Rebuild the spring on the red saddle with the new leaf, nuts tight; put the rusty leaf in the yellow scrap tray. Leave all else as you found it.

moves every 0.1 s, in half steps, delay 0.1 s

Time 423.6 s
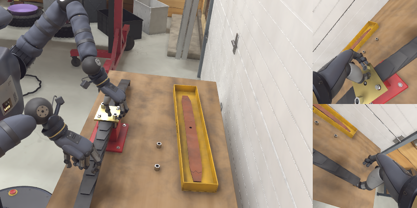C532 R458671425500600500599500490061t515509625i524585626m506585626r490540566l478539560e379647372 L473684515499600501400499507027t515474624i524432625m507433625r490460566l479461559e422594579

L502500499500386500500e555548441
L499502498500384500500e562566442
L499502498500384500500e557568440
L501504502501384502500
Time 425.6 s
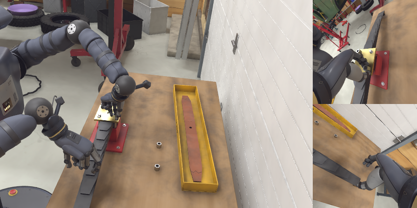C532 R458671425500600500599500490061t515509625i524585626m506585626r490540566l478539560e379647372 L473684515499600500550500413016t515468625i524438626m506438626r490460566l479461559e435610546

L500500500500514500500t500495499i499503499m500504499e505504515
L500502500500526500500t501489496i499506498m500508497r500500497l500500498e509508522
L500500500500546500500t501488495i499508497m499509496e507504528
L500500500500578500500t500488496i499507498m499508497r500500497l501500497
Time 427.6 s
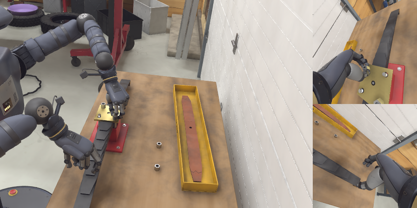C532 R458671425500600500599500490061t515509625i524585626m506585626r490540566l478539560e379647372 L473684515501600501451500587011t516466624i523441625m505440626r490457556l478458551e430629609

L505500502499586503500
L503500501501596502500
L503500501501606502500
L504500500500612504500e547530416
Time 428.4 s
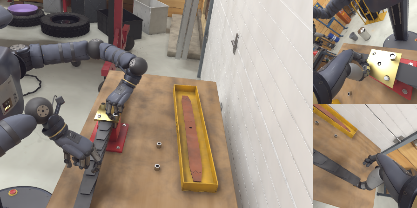C532 R458671425500600500599500490061t515509625i524585626m506585626r490540566l478539560e379647372 L474684516502600499584499554011t516466624i524441625m507439626r490457556l478458551e446645581

L501500497502598504500e508472411
L500500496503590501500e499434418
L498500496503592501500e487408417
L498500496503596501500t496482493e478410421
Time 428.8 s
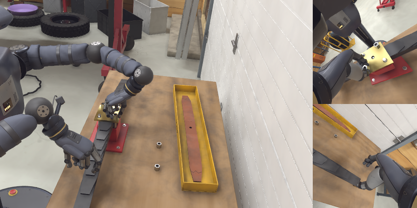C532 R458671425500600500599500490061t515509625i524585626m506585626r490540566l478539560e379647372 L474684515501600499599499486011t516466624i523441625m507439626r490457556l478458551e446633564

L498500496503586501500e478436439
L498500496503568501500e485462461
L498500496500544500500
L498500496500520500500
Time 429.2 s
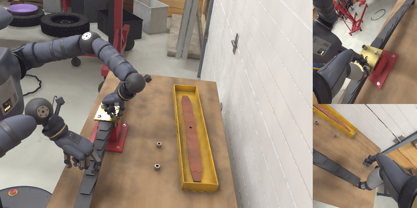C532 R458671425500600500599500490061t515509625i524585626m506585626r490540566l478539560e379647372 L474684515500600499576499434011t515466624i523441625m507439626r490457556l478458551e443624556

hold
hold
L496500497500494500500t498487496i500504499m499509497
L496500497500488500500t499496499i500501500m500503499
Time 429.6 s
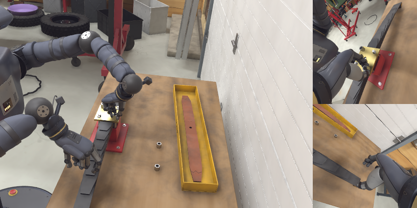C532 R458671425500600500599500490061t515509625i524585626m506585626r490540566l478539560e379647372 L474684515500600499572499431011t515466624i523441625m507439626r490457556l478458551e443624556

L496500497501480502500t500501500i500499500m500499500
L498500496501472502500t500502500i499497500m500498500
L499500498500456500500t500503500i499496500m500497500e502504508
L499500498500438500500t500504500i500496500m500496500
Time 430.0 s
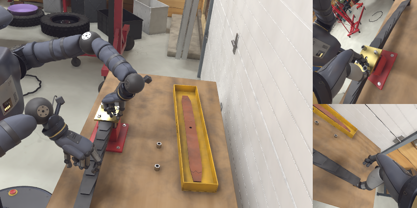C532 R458671425500600500599500490061t515509625i524585626m506585626r490540566l478539560e379647372 L474684515500600499582500443016t515469625i524438625m507436626r490457556l478458551e443625557

L500500500500416500500t500505500i500494500m500495499r500501502l500501501
L501500502500400500500i500495500m500497499r500502506l501502505e507520566
L500500504500394500500i500498500m499499499r500502504l500502504e504522588
L499500503500392500500r500502506l501501506
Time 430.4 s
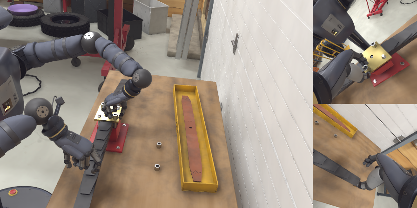C532 R458671425500600500599500490061t515509625i524585626m506585626r490540566l478539560e379647372 L474684515501600500600499503027t515473625i524432625m507432625r490458559l478460554e444628569

L499500503498392501500r500501505e491526610
L498496501498392501500l501500504
L499498503500392500500r500500502
L498498501499394498500r500500501e457474591
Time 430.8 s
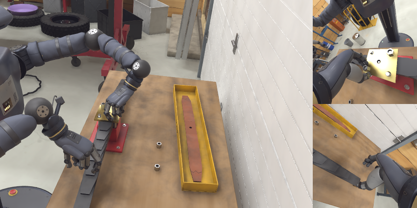C532 R458671425500600500600500490061t515509625i524585626m506585626r490540566l478539560e379647372 L474684515500600501568499573026t515474625i524433625m506432625r490460565l479461559e440631591

L498500501499394498500r500500501
L497498499499394498500e448444560
L497498499497398499500
L497498499497404499500e449404501
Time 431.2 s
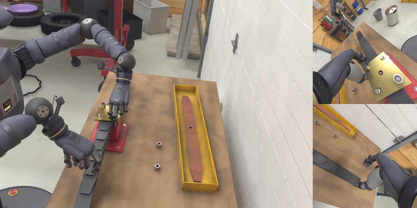C532 R458670425500600500599500490061t515509625i524585626m506585626r490540566l478539560e379647372 L473684515500600501497499600026t515474625i524433625m506432625r490460566l479461560e430620603

L497500499500420500500
L499498498500440500500
L499500498500450500500
L500500500500454500500
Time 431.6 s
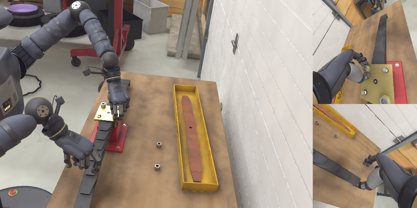C532 R458671425500600500599500490061t515509625i524585626m506585626r490540566l478539560e379647372 L473684515500600501447499585026t515474625i524433625m506432625r490460566l479461560e422600595

L501500502500454500500e467436436
L500498500500452500500e478462453
L499500498500450500500e485474463
L500500500500450500500e490478462
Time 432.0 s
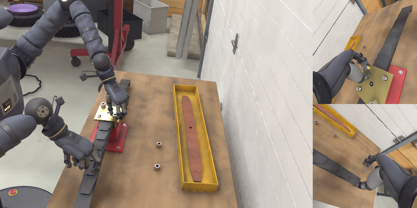C532 R458671425500600500599500490061t515509625i524585626m506585626r490540566l478539560e379647372 L473684515500600501422499562026t515474625i524433625m506432625r490460566l479461560e417591584

L500500500500448500500e498488470
L501498497500432500500e514504479
L501500497500412500500e534524478
L502500499499412498500e542532477
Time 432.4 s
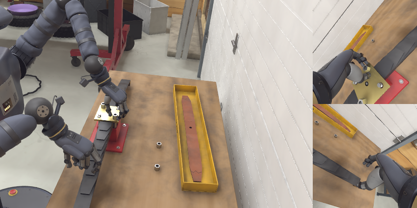C532 R458670425500600500600500490061t515509625i524585626m506585626r490540566l478539560e379647372 L473684515499600501402499522026t515474625i524433625m506432625r490460566l479461560e419591579

L500500500499428498500e538532478
L500500500500456500500
hold
L498500501
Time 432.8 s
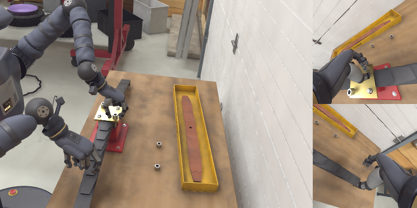C532 R458671425500600500599500490061t515509625i524585626m506585626r490540566l478539560e379647372 L473684515500600500402500478026t515474625i524433625m506432625r490460566l479461560e424595575

hold
Lt500498500i500501500m500501500
Lt500494500i500504500m500504500
Li500504500
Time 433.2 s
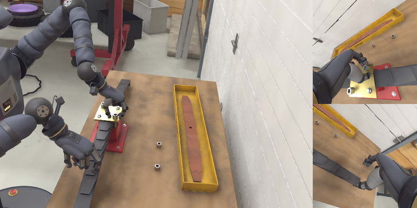C532 R458671425500600500599500490061t515509625i524585626m506585626r490540566l478539560e379647372 L473684515500600501402500478025t515473625i524433625m506433625r490460566l479461560e424595575

Lt500495500i500504500m500504500
Lt500495500i500504500m500504500
Lt500500499i500504500m500504500
Li500505500m500502500
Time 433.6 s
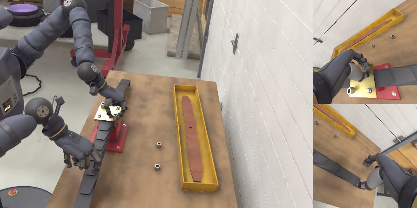C532 R458671425500600500599500490061t515509625i524585626m506585626r490540566l478539560e379647372 L473684515500600501402500478015t515468625i524438625m506437625r490460566l479461560e424595575

Lt501491498i499503499m500503499
Lt502479494i499507498m500507497r500500497l500500498
Lt503470488i498511495m500512494
Lt503471488i498512495r500500497l501500497
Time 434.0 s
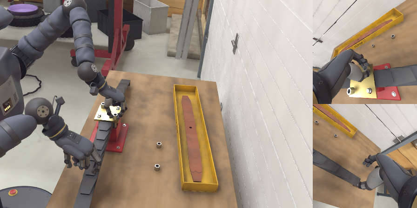C532 R458671425500600500599500490061t515509625i524585626m506585626r490540566l478539560e379647372 L473684515500600501402500478011t516466624i524440625m506438625r490460564l479460558e424595575

L503500501500504500500i497513495m499514494r500500497e506510512
L503500501500508500500r500500497l501499498e511516521
L501500502500516500500r500500497l500500498e513522534
L501500502500524500500r500500497l500500498
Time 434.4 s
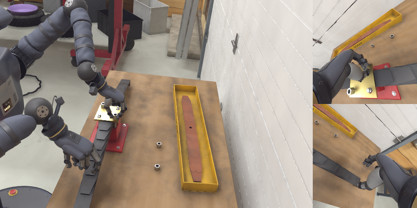C532 R458670425500600500599500490061t515509625i524585626m506585626r490540566l478539560e379647372 L473684515500600501402500482011t516466624i523440625m506439625r490460561l479460556e426598579

L501500502500538500500
L501500502500552500500t502472488r500499497l500499498e506536569
L501500502498562501500
L501500502498564501500
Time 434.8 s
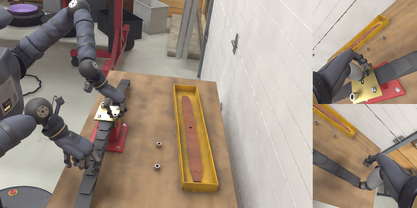C532 R458671425500600500599500490061t515509625i524585626m506585626r490540566l478539560e379647372 L473684515500600501401499513011t516466624i523440625m506439625r490459558l479460553e427605591

L501500502500564500500t501472488r500499499l500499498
L503500501500564500500
L503500501500564500500
L503500501497566499500r499499499
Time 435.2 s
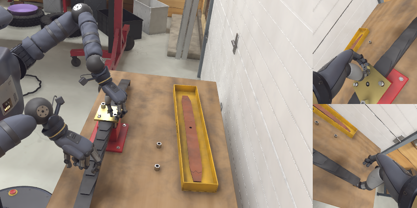C532 R458671425500600500599500490061t515509625i524585626m506585626r490540566l478539560e379647372 L473684515500600501417499556011t516466624i523440625m506439625r490458557l478458551e426612602

L503500501497566499500
L503500501500564500500
L503500501500554500500
L502500499498544501500
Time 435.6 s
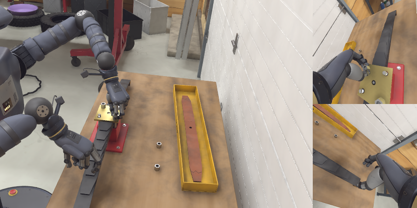C532 R458670425500600500599500490061t515509625i524585626m506585626r490540566l478539560e379647372 L473684515500600501451499587011t516466624i523440625m506439625r490458556l478458551e429622608

L502500499498534501500e510526502
L502500499500526500500
L502500499500522500500t499473488r500499500
L502500499500522500500
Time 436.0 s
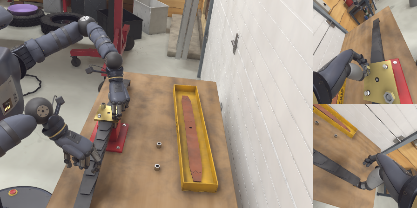C532 R458671425500600500599500490061t515509625i524585626m506585626r490540566l478539560e379647372 L473684515501600501473500596011t517466624i523440625m506440625r490458556l478458551e430627608

L502500499500522500500
L501500497500522500500
L501500497501522502500
L501500497501522502500t498473489i499513495
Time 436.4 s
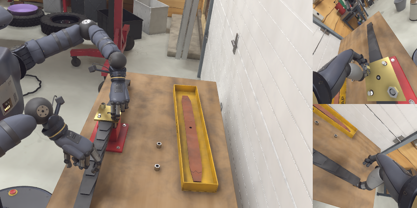C532 R458670425500600500599500490061t515509625i524585626m506585626r490540566l478539560e379647372 L473684516501600501490499599011t517465624i523440625m506440625r490457556l478458551e432631607

L501500497500516500500
hold
hold
L501500497499510503500t497473489i497511496
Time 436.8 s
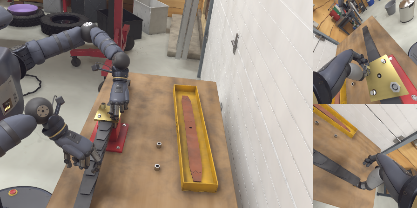C532 R458670425500600500600500490061t515509625i524585626m506585626r490540566l478539560e379647372 L473684516501600501497499600010t517465624i525441625m506440625r490457556l478458551e433632606

L501500497501518502500
L501500497500522500500
L501500497500522500500e509504487
L501500497500522500500
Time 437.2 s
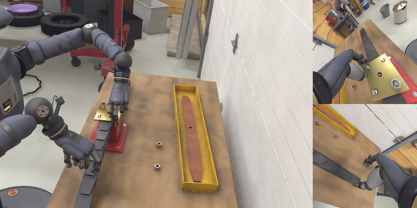C532 R458671425500600500599500490061t515509625i524585626m506585626r490540566l478539560e379647372 L473684516501600500511500599011t517465624i524440625m506440625r490457556l478458551e435634604

L501500497500522500500
L501500497500522500500t496473488i498512495m500513493
L501500497500522500500
L501500497500522500500
